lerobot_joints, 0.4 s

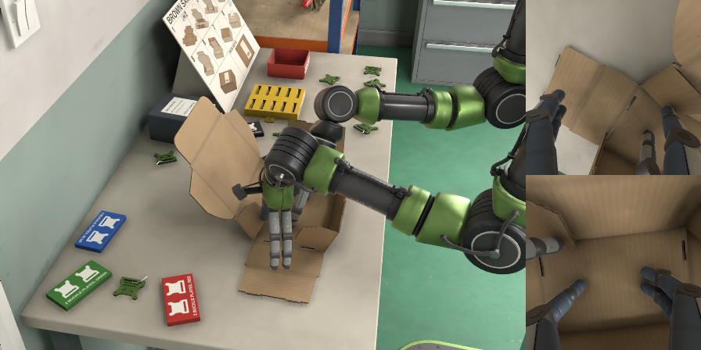R joints -21 -1 99 32 -72 103, 482 -22 21, 25 -3 -97, 0 -100 3, 76, tips 0 -48 146, 12 46 147, -12 45 146. L joints -11 1 101 26 -76 125, 504 109 44, 6 11 -99, 44 -89 -7, 126, tips 0 76 146, 12 -74 147, -12 -74 147. Torso joints 686. Base. Camera 278 985 868, 21 -77 -60, -97 -26 -1
{"right_j1.pos": -21.2, "right_j2.pos": -1.4, "right_j3.pos": 98.7, "right_j4.pos": 32.4, "right_j5.pos": -72.4, "right_j6.pos": 102.7, "right_grip.pos": 60, "right_thumb_x.pos": 0.0, "right_thumb_y.pos": -47.6, "right_thumb_z.pos": 145.6, "right_index_x.pos": 11.5, "right_index_y.pos": 45.6, "right_index_z.pos": 146.7, "right_middle_x.pos": -11.5, "right_middle_y.pos": 44.9, "right_middle_z.pos": 146.0, "left_j1.pos": -10.7, "left_j2.pos": 1.2, "left_j3.pos": 101.0, "left_j4.pos": 25.7, "left_j5.pos": -76.4, "left_j6.pos": 124.6, "left_grip.pos": 100, "left_thumb_x.pos": 0.0, "left_thumb_y.pos": 76.4, "left_thumb_z.pos": 145.6, "left_index_x.pos": 11.5, "left_index_y.pos": -74.1, "left_index_z.pos": 146.5, "left_middle_x.pos": -11.5, "left_middle_y.pos": -74.0, "left_middle_z.pos": 146.6, "t1.pos": 685.7, "forward.pos": 0.0, "left.pos": 0.0, "turn_left.pos": 0.0}

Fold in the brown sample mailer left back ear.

{"right_j1.pos": -21.5, "right_j2.pos": -1.3, "right_j3.pos": 95.9, "right_j4.pos": 32.0, "right_j5.pos": -70.7, "right_j6.pos": 101.9, "right_grip.pos": 72, "right_thumb_x.pos": 0.0, "right_thumb_y.pos": -59.1, "right_thumb_z.pos": 145.5, "right_index_x.pos": 11.5, "right_index_y.pos": 45.9, "right_index_z.pos": 146.9, "right_middle_x.pos": -11.5, "right_middle_y.pos": 51.8, "right_middle_z.pos": 148.3, "left_j1.pos": -10.5, "left_j2.pos": 1.8, "left_j3.pos": 100.1, "left_j4.pos": 25.8, "left_j5.pos": -76.3, "left_j6.pos": 124.3, "left_grip.pos": 100, "left_thumb_x.pos": 0.0, "left_thumb_y.pos": 76.3, "left_thumb_z.pos": 145.8, "left_index_x.pos": 11.5, "left_index_y.pos": -74.1, "left_index_z.pos": 146.5, "left_middle_x.pos": -11.5, "left_middle_y.pos": -73.4, "left_middle_z.pos": 146.4, "t1.pos": 684.2, "forward.pos": 0.1, "left.pos": 0.2, "turn_left.pos": 0.0}
